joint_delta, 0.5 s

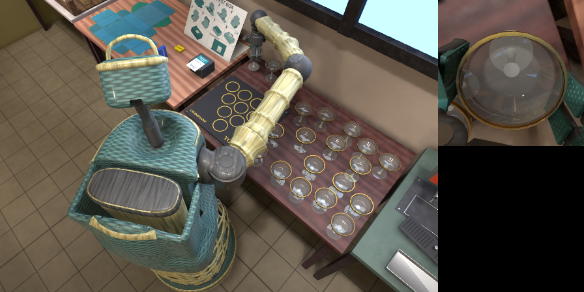R joints 97 26 70 59 105 79 -74, 975 -205 132, 0 1 -100, 97 25 0, 90. Torso joints 567. Base. Camera -377 -320 1279, 51 14 -85, 21 -98 -3

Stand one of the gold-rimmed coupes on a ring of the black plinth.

R549550488712487481685490
